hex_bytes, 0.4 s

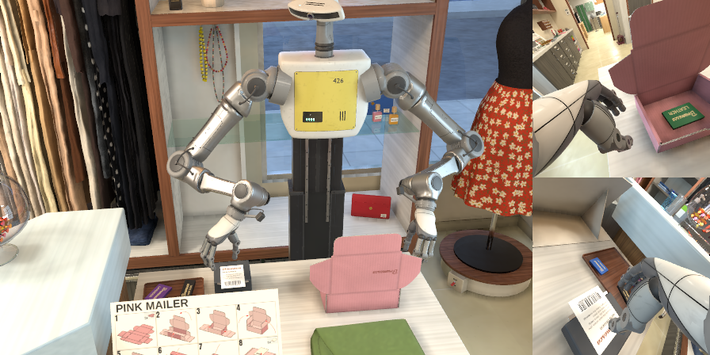R -161 980 1369, 1 100 0, -85 1 -52, 66, tips 12 10 134, 25 92 136, 7 92 135, -11 93 132. L 436 986 1398, -34 94 -2, -14 -3 99, 49, tips 13 -18 134, 25 -84 135, 7 -84 135, -12 -85 132. Base. Camera 1118, -1 45 89, 100 3 0

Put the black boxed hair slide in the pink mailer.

5BFB3D813807813B565D1800800800800800800800800800800800800800800800800800800856800800800800800800800800800800800800800800800
